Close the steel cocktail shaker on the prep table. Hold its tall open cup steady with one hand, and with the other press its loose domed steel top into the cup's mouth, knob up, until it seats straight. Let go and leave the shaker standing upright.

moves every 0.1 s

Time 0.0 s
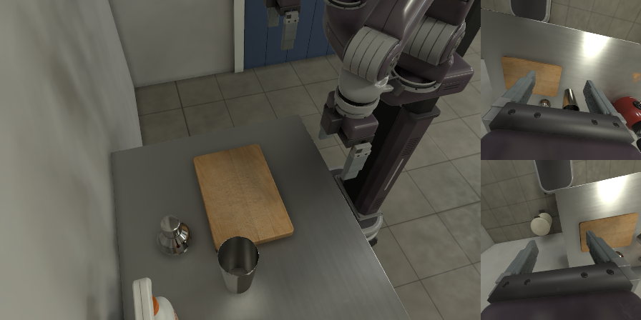C552 R521628450499600501527501404094e560539496 L544637360500600500527500404094e583541403

R501499501 L501499501
L498502497497498503500
L493506491492495507500
L489511484488491512500
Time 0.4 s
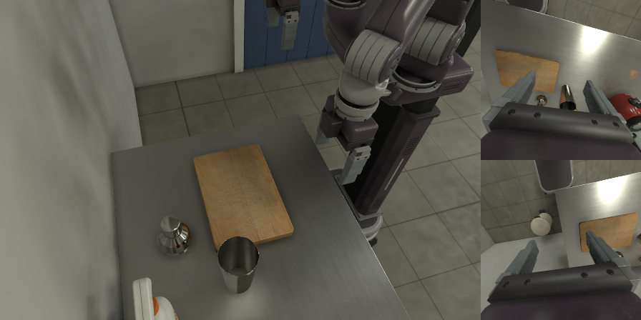C552 R521628450499600501527501404094e560539496 L542639357494600493531495405094e583541403

L485515479485489516500
L484517476483488518500
L483516475482488519500
L483515475483488520500
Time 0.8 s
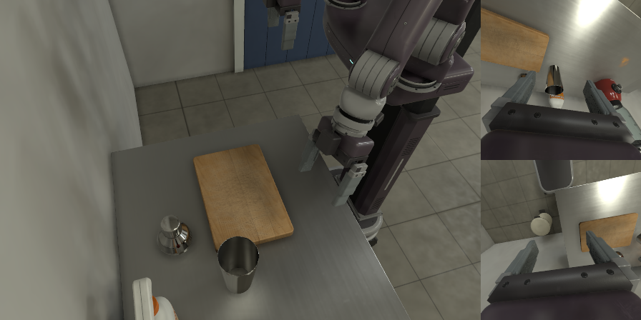C552 R521628450499600501527501404094e560539496 L535646346473591468549484414094e582543402

L483515476484489521500
L484515476485492522500
L484514477485496522500
L483513480487502523500
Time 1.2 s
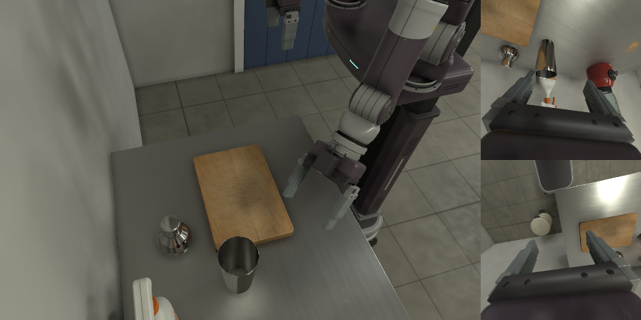C552 R521628450499600501527501404094e560539496 L528653336452571448561485423094e578551395

L483513483489509523500
L482512486491514523500
L483512489493516523500
L484513490496517523500
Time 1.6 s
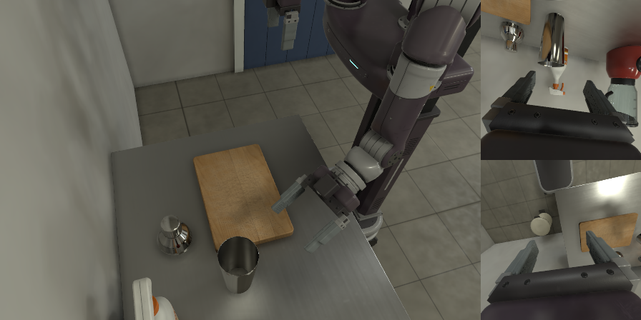C552 R521628450499600501527501404094e560539496 L520659330424546453549493413094e576565379

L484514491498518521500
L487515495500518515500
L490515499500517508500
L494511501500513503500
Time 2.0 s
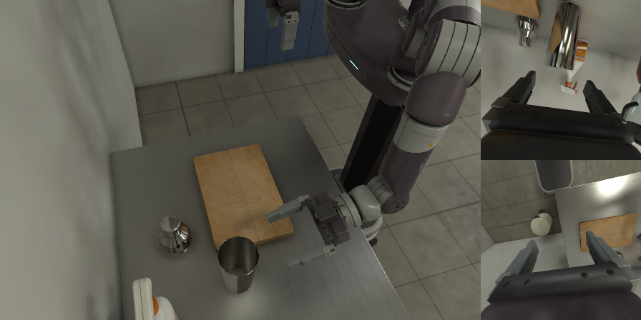C552 R521628449499600501527501404094e560538496 L515665327409531472530500405094e578582366

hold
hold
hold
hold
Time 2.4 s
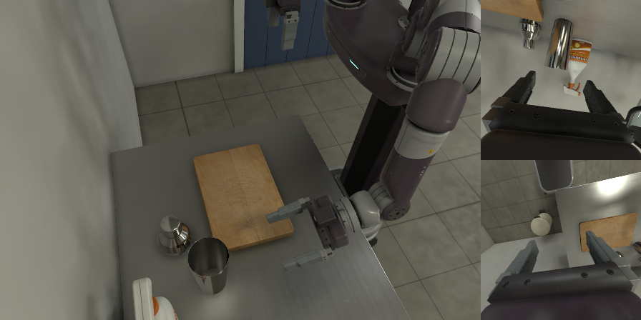C552 R521628450499600501527501404094e560538496 L514666327408531477525500403094e578584364

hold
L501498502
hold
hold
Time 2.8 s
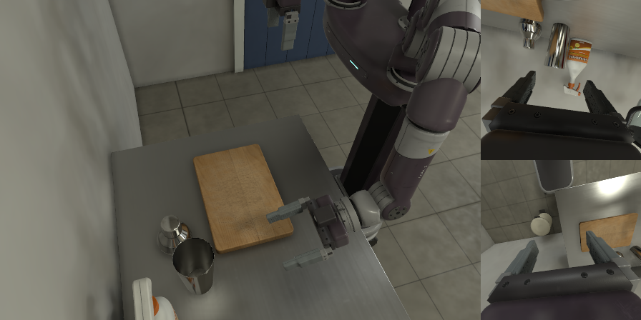C552 R521628450499600501527501404094e560539496 L515666328408531477525500403094e578584364

hold
hold
L486500501499499500500
L470502501499497500500
R500500502 L455504501500496500500
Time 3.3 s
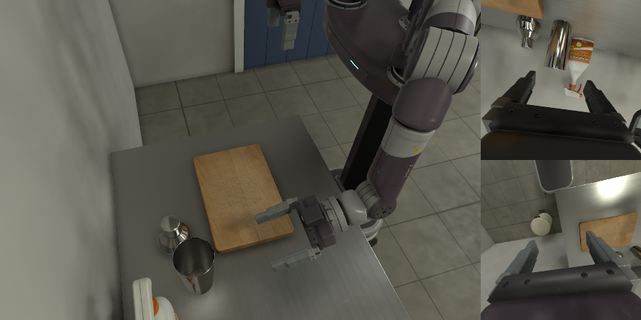C552 R521628450499600501527501404094e560539496 L506667327408531474527500404094e574585365

L449506501500495500500
L450515499500495500500
L455525497
L459531493500498500500
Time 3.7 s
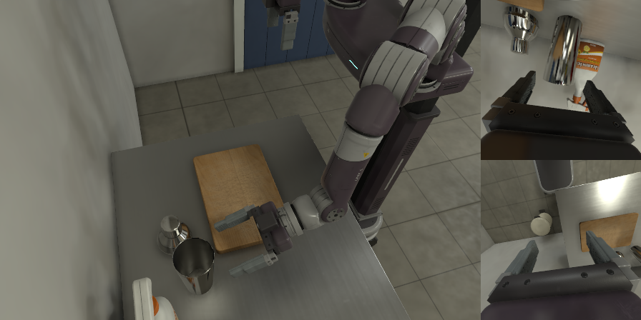C552 R521629450499600501527501404094e560539496 L486675326410531470531500405094e561594369

L461530490
L464523489
L469514491
L477507493
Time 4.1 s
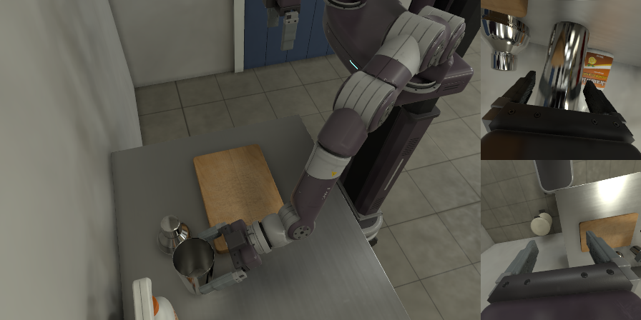C552 R521629450499600501527501404094e560538496 L471684321410531470532500405094e553610370

L484503496
L492500498
hold
hold
hold
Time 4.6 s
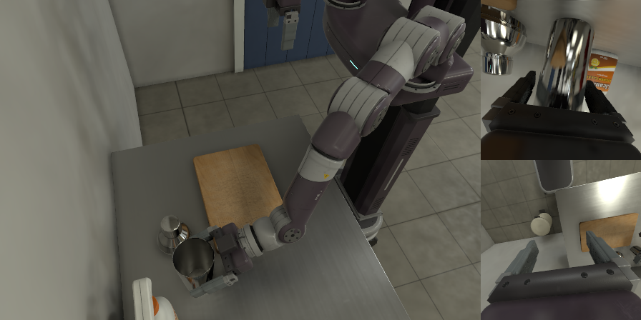C552 R521629450499600501527501404094e560538496 L468685320410531469532500405094e551614370

L501499502500500500460
L501499502500500500460
L501498501500500500460
L501498501499500500490
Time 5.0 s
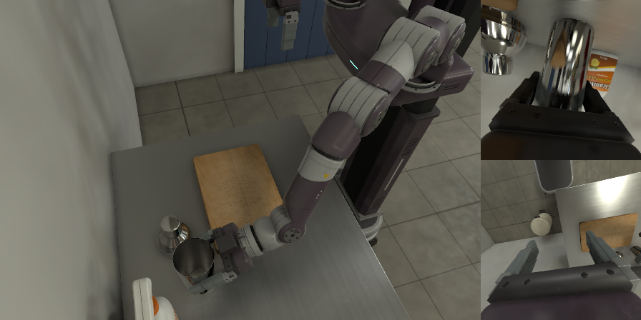C552 R521629450499600501527501404094e560538496 L468685320410531469532501405080e551614370

L501498501499500500490
L500499501500500500490
L506495503
L516487506500499500500
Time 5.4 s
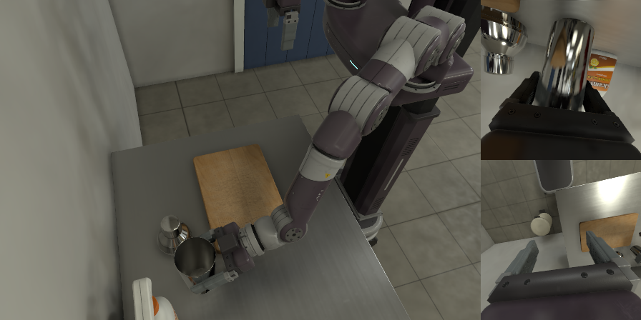C552 R521629450500600501527501404094e560538496 L470684321410531469533500406080e552613370

L529483509499498500500
L542487512499497500500
L550492514500496500500
L552496515500496501500
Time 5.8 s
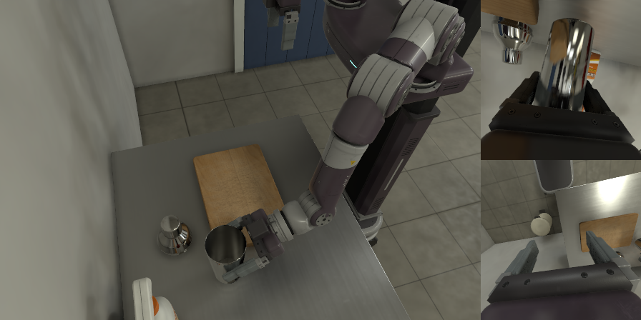C552 R521629450500600501527501404094e560538496 L487680326412531465537500407080e557601370

L552498515500496501500
L552499514500495500500
L552498514500494500500
L552498515500494500500
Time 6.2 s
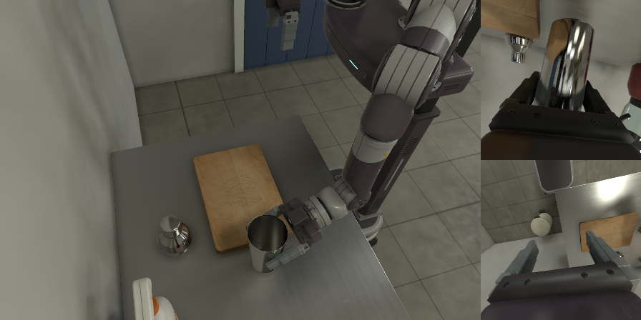C552 R521629450500600501527501404094e560539496 L509680331415532458544500410080e566595369

L553498515499494501500
L553498514499493501500
L553499514500493500500
L552501514500492500500
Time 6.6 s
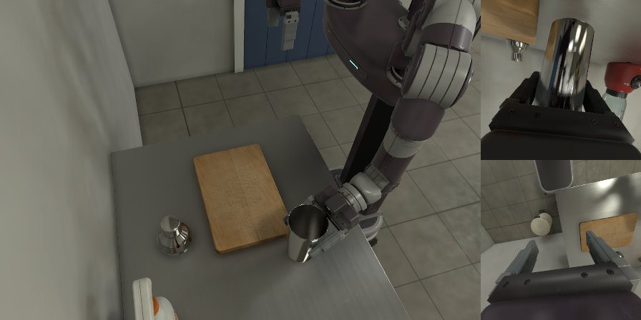C552 R521629450500600501527501404094e560539496 L530680337419532451552500415080e577593367

L546504513499493501500
L535507510499494501500
L522509506500496500500
L511509503
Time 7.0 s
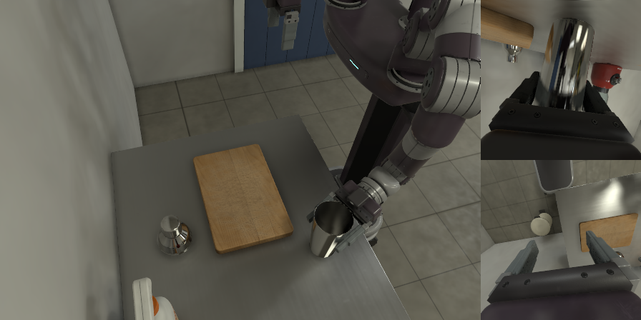C552 R521629450499600501527501404094e560539496 L543684340423531444558500419080e586597365

L504505502
L501502502
hold
hold
L501498501
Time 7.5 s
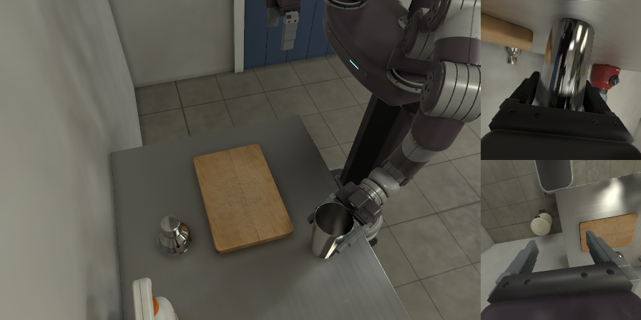C552 R521629450499600501527501404094e560539496 L543685340423531444559500419080e586599364

R502501497498498501500 L501498501500500500514
R503504490496495503500
R504507482493491506500 L505497504
R506509476491488508500 L513495510
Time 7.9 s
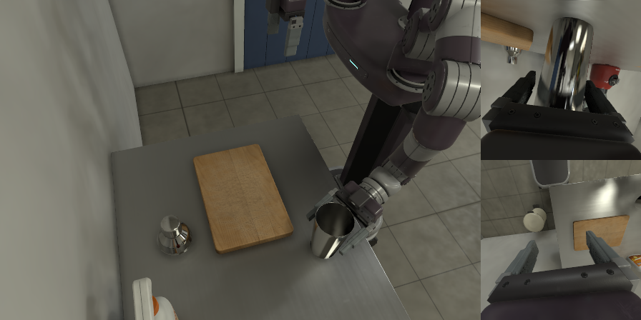C552 R522631444494600494536496407094e561539496 L545684341423531444559500419094e587599364

R507510472490487509500 L523491518
R508511470489487509500 L531485524
R508511470488487509500 L534474525
R507511470488487509500 L531462523
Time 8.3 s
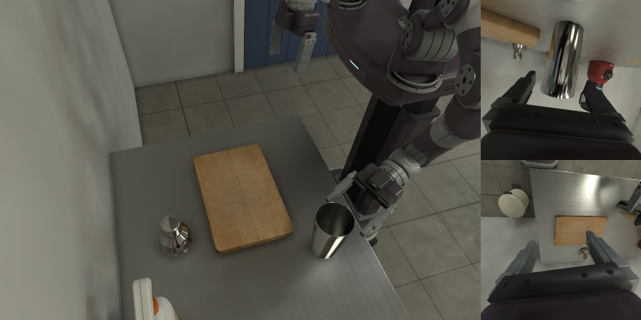C552 R525636431485596477553489416094e563540493 L557677350423532444559500419094e600594365

R507511470488487509500 L516458518500500501500
R507510469488487509500 L494462509
R507511468488488509500 L475463503500499499500
R506511467487488509500 L464458500501499497500
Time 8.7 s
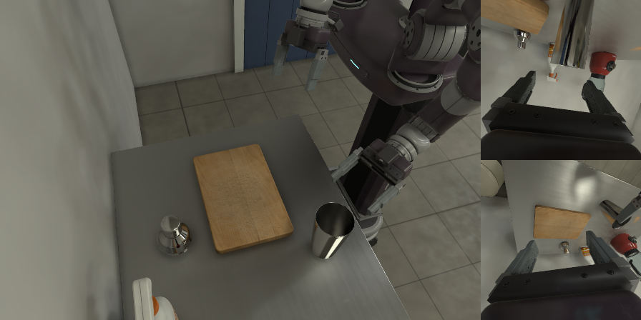C552 R528640419479590462567485428094e563542488 L556663353424532444560500420094e599577372

R506511469488489509500 L463456501503498496500
R507509473489490508500 L467460501504498495500
R509507475490491508500 L472464502504498495500
R510507474490491508500 L471464501504498495500
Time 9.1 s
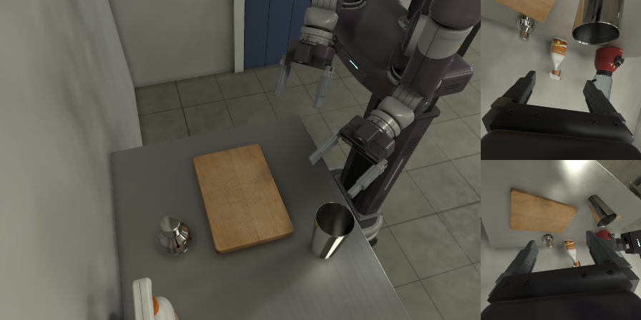C552 R531645406476579444580483443094e562546481 L540645353429541443562500422094e586555391

R510509472489491508500 L466462500504497494500
R509510471488489508500 L459464500505497493500
R508509473489487508500 L451468502506498493500
R509508475489486508500 L445478503507501492500
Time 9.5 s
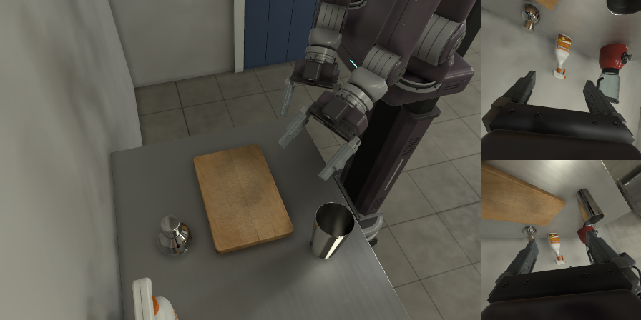C552 R534649394478567429590485459094e561553473 L522631353435552444565500424094e585542408

R509508475489485507500 L440492504507506492500
R509509474489485507500 L441509504506509492500
R509509474488486507500 L444525503505509492500
R509509474488486507500 L450537503505508492500
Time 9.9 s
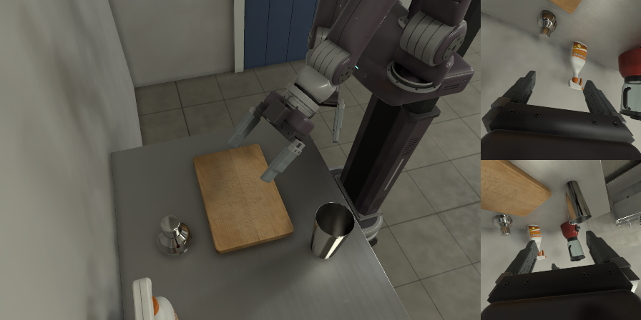C552 R538653383488553416597490480094e558562465 L497636354437564456557500418094e574545406

R510509475487486506500 L455544503505507492500
R510509476487486506500 L458548502505506492500
R510509476487486506500 L460549502505505492500
R510512475488486505500 L462550500505504492500
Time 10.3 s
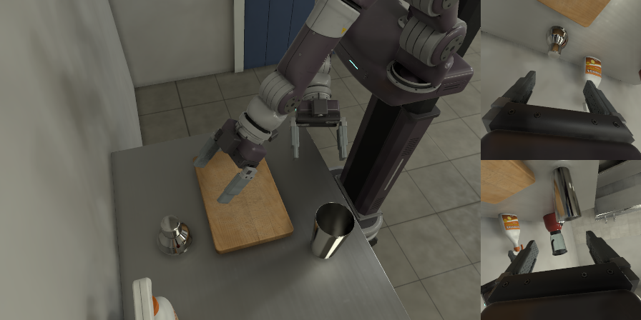C552 R542657372502538407600497500094e554574458 L479655355442574466551500414094e556559398

R511515474490486503500 L462551499505504492500
R511518477493487502500 L467547497504503493500
R509518482497489501500 L475539496503502494500
R506513490499493500500 L486526496501501496500
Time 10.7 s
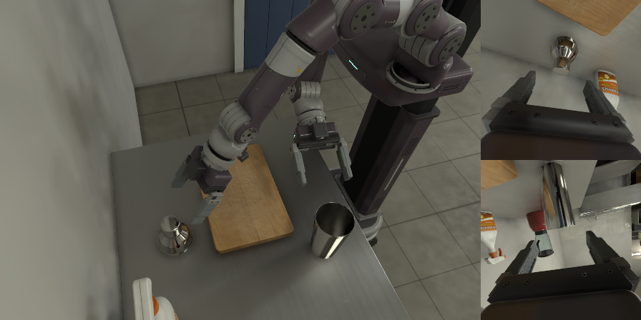C552 R545665362517531406598500517094e550587451 L465673353449582473547501412094e542577394

R503505497 L496512498
hold
hold
hold
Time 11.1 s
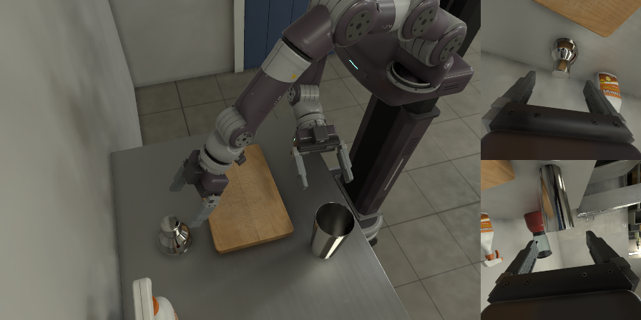C552 R546666362518531406598500518094e550590450 L465674353449582473547500412094e541581393

L501501500
hold
hold
hold
hold
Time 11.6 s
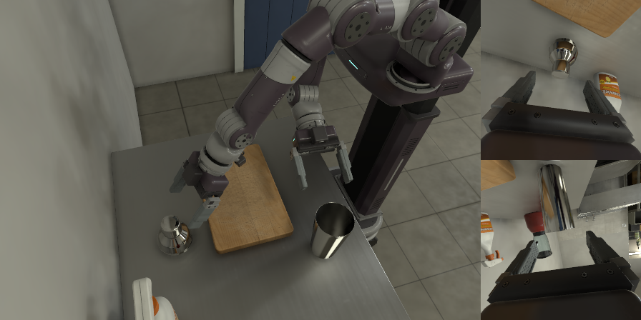C552 R545666362518531407598500518094e550590450 L465675352449582473547500412094e540581393

R501498502 L501498502
R501498503 L501498501
hold
hold
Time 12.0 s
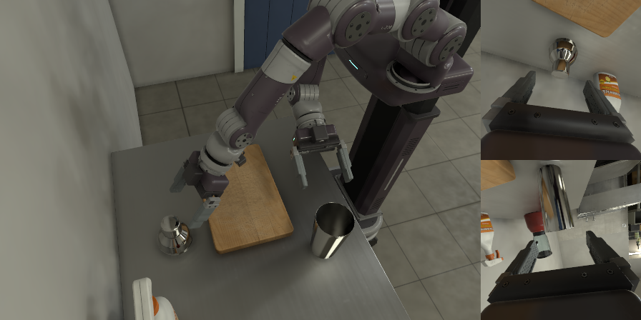C552 R545666362518531407598500518094e550589451 L465674352449582473547500412094e541581393

hold
R502509495 L496505499500500500478
R502520488 L492512497
R503530480 L488518494
R504532474 L486519493
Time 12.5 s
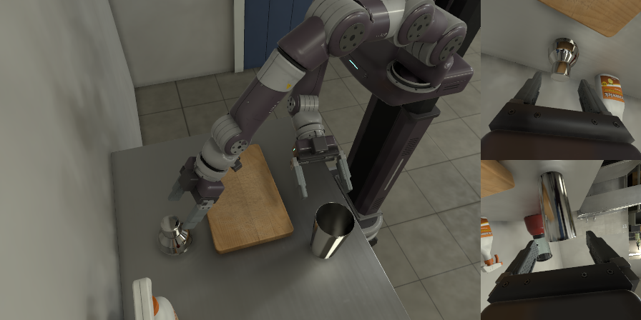C552 R546673357518531407598500519094e550598448 L462679351450582473547500412072e538587392

R506527470 L487517494
R507520469 L490514496
R507513472 L492512497
R506508477 L492510497
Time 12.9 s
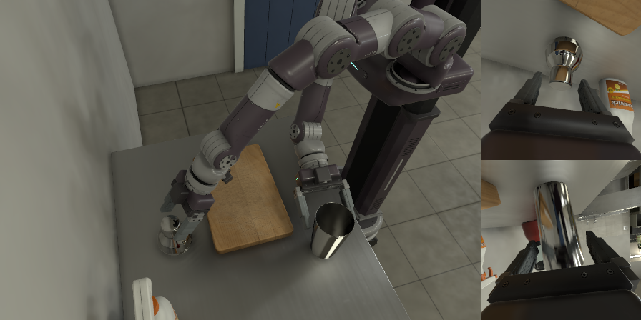C552 R548682346518531407598500519094e553614443 L457685348450582473547500412072e535597390

R505505483 L493508497
R503503488500500500500 L495506498
R502501494
hold
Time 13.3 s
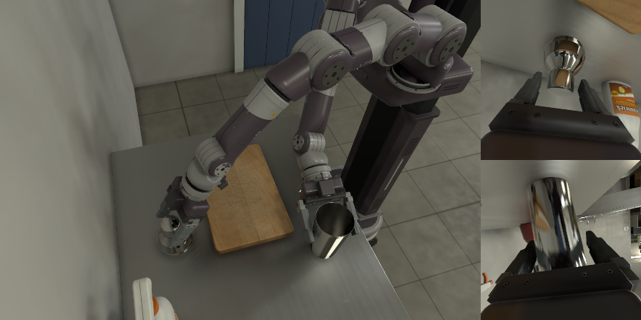C552 R549684338518531407598500519094e555621442 L455689347450582473547500412072e535602389

R501498501
L501499502
R501499501500500500460 L501499501500500500460
R501499501500500500460 L501499501500500500460
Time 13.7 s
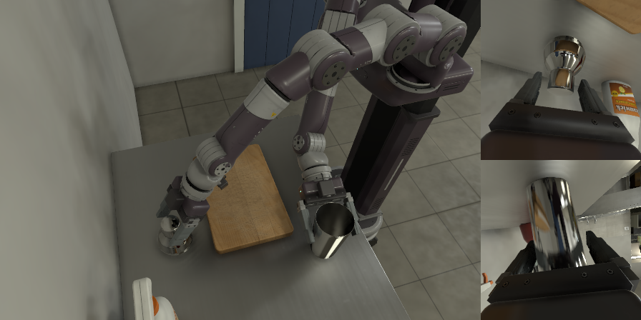C552 R549684338518531407598500519086e555621442 L455689347449582473547500412072e535602389

R501499502500500500460 L501499501500500500460
R501499502500500500490
R501499502500500501490
R501499502500500501490 L501498502500500500460
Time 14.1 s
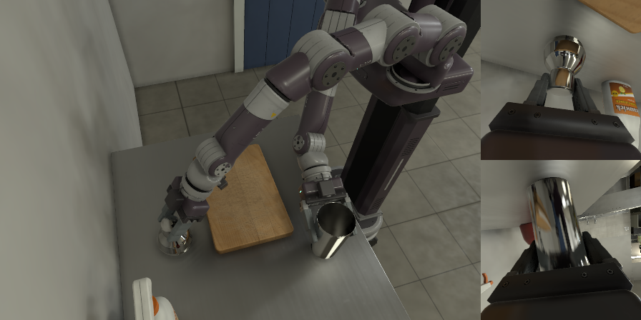C552 R549684338518531407598500519080e555621442 L454689346449582473547500412044e535602389

L501499502500500500490
L501499501500500500490
L501499501500500500490
hold
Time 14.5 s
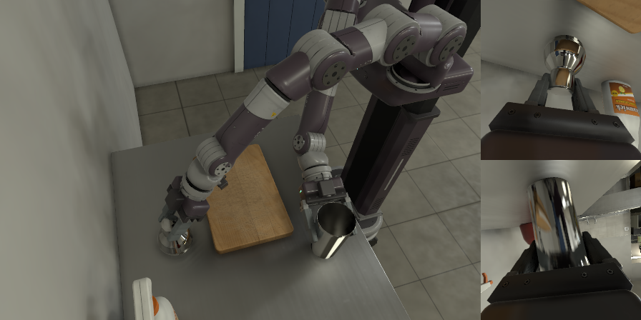C552 R549684338518531407598500519080e555621442 L455689347449582473547500412044e535602389

R501499501 L500497501
L502486501
L505471501
L515458501500499500500
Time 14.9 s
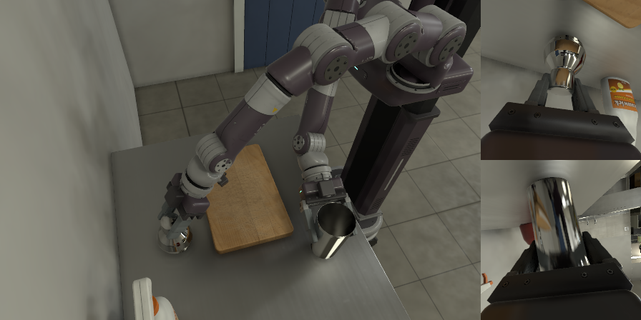C552 R549684338518531407598500519080e555621442 L455686346449582473547500412044e535597390

L526455500500497500500
L536457499500496500500
L542463499500496500500
L547469499500495499500
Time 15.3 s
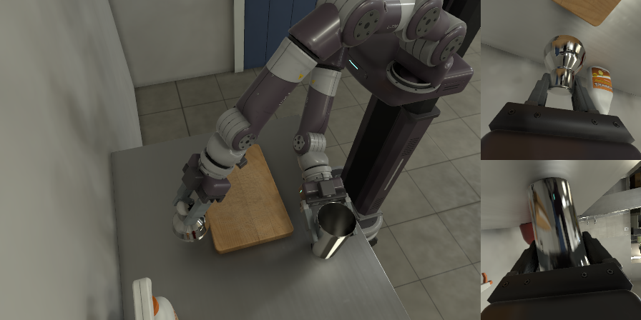C552 R549684338518531407598500519080e555621442 L469668346450581470551500414044e544577391

L550474498500494499500
L552478498500494499500
L552480498500494500500
L553481498500493500500
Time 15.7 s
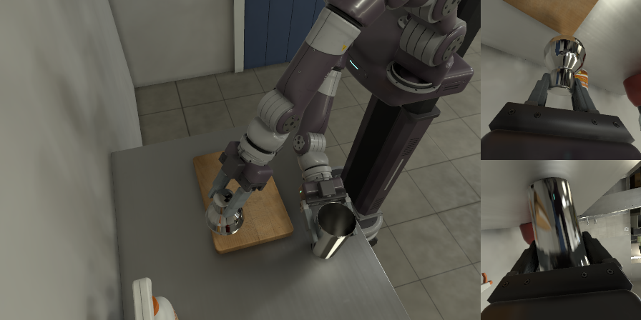C552 R549684338518531407598500519080e555621442 L489658345453581466558500419044e556562393

L555483497500492499500
L555484497500491499500
L555484497500491499500
L556484497500491499500
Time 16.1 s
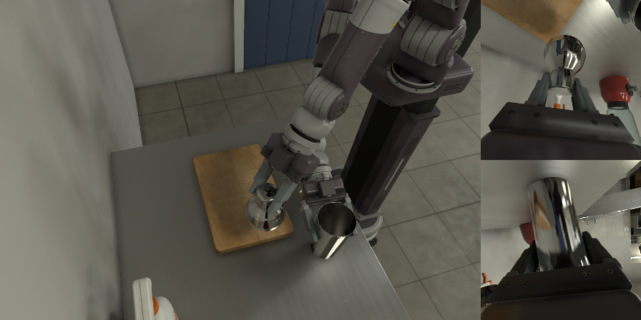C552 R549684338518531407598500519080e555621442 L508653344456581462566500425044e569552396

L556485497500490499500
L556486497500489500500
L556488497500488500500
L553492497500489499500
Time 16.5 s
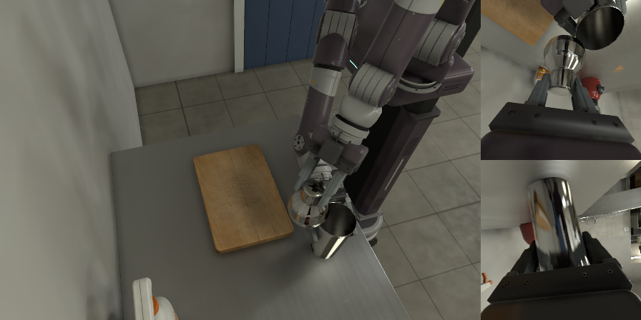C552 R549684338518531407598500519080e555621442 L533647343463582456577501436044e582545401

L547496498500490499500
L533502499500492499500
L519505499
L508505500500498500500
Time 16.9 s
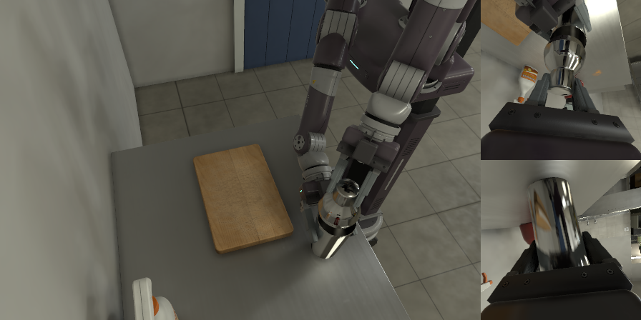C552 R549684338518531407598500519080e555621442 L547647342468582452583500444044e587543403

R500499501 L503501501
hold
hold
hold
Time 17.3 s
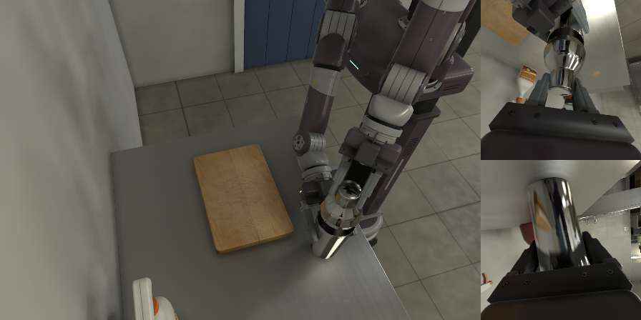C552 R549684338518531407598500519080e555621442 L548648341468582452584500445044e588543402

hold
L499499501
hold
hold
L500499502
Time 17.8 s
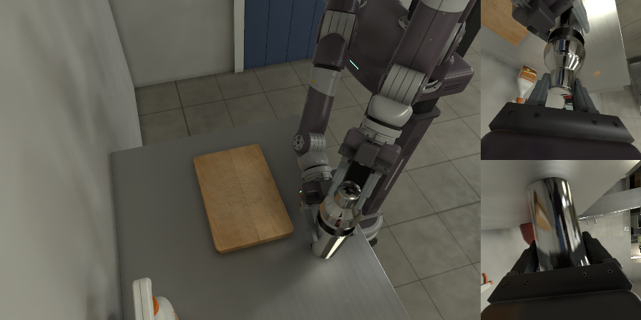C552 R549684338518531407598500519080e555621442 L547648341468582452584500445044e587543402

hold
hold
L500507502
L500515501
L500515501
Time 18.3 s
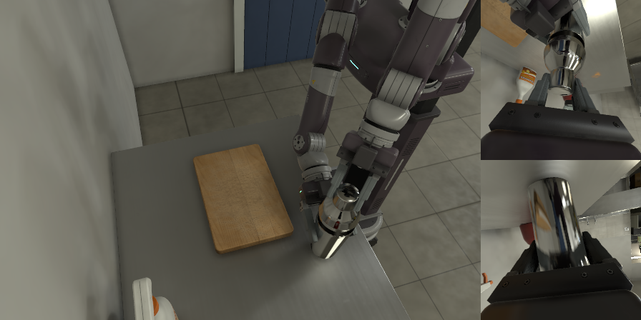C552 R549684338518531407598500519080e555621442 L547652341468582452584500445044e586545400

L500508501
L501504502
L501503503
L501505502
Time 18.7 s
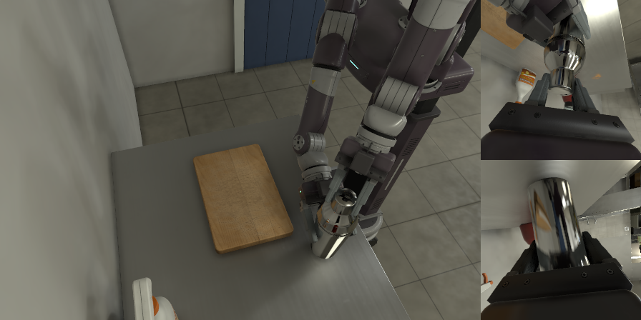C552 R549684338518531407598500519080e554621442 L547654341468582452584500445044e584547398

L501506501
hold
hold
L501503502
hold
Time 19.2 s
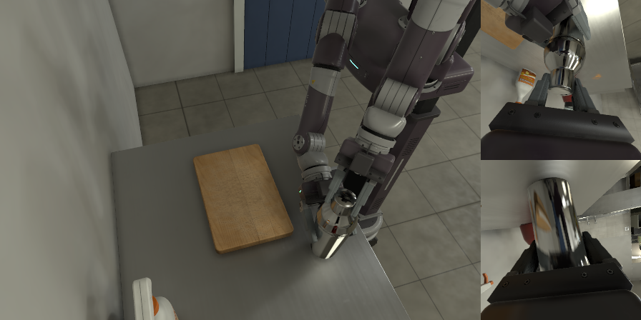C552 R549684338518531407598499518080e554621442 L547655341468581452583500445044e584547397

L501504502
L501506502
L501509502
L501512502
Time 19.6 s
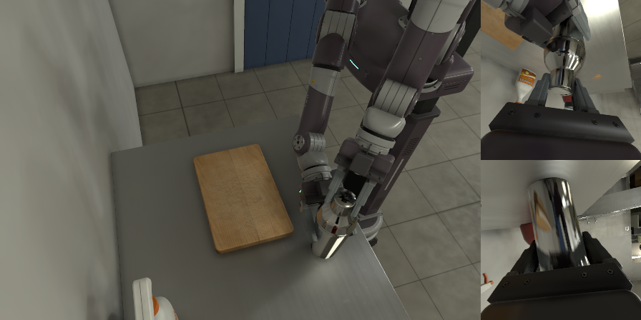C552 R549684338518531407598499518080e554621442 L547655341468581451584500445044e584548397

L501513501
L501513502
L502515502
hold
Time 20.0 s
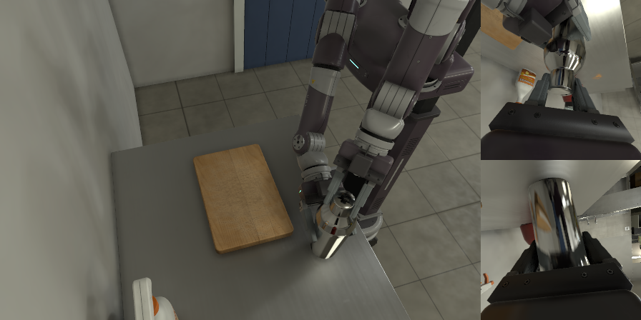C552 R549684338518531407598499518080e554622442 L547656341467581451583500445044e583548396

L502516502
hold
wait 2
L502511503
L503506503
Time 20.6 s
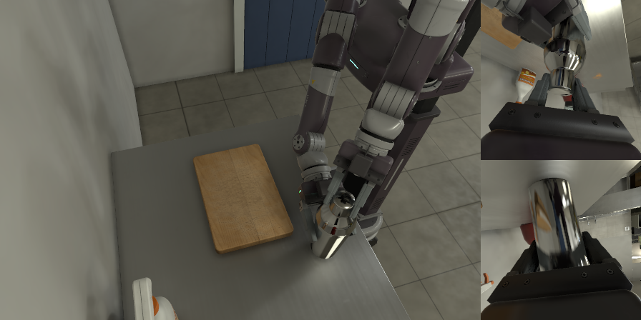C552 R549684338518531407598499518080e554622442 L547656341467580450583500445044e583549396

L502502503
L502499503
L502497503
hold
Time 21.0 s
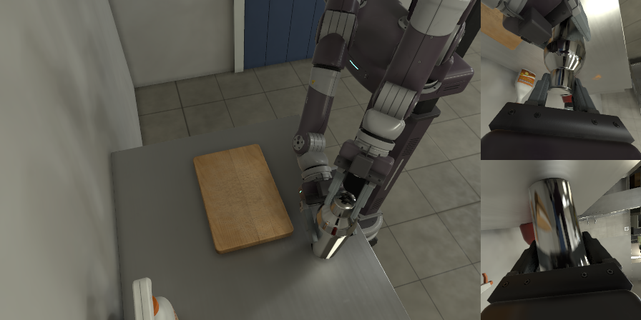C552 R549684338518531407598500519080e554621442 L547656341468581451584500445044e584548396

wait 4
L501498502500500500500
hold
hold
L501498502
